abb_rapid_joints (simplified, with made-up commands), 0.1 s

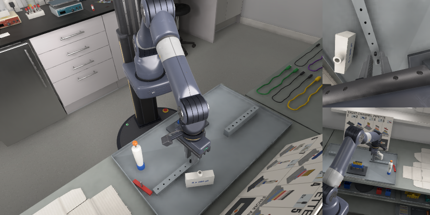R joints 7 55 60 0 65 -112, 627 -73 45, -1 0 -100, -97 -26 1, 20. Torso joints 429. Base. Camera 990 -292 669, -69 25 -68, 41 91 -8
MoveAbsJ [7.4,54.9,60.2,-0.1,65.2,-112.5], v10, fine, tool0;
g_MoveTo 19.6;
Set_torso [429.4];
Set_base [0.0,0.0,0.0];

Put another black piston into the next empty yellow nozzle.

MoveAbsJ [7.4,55.5,60.5,-0.1,64.2,-112.5], v50, fine, tool0;
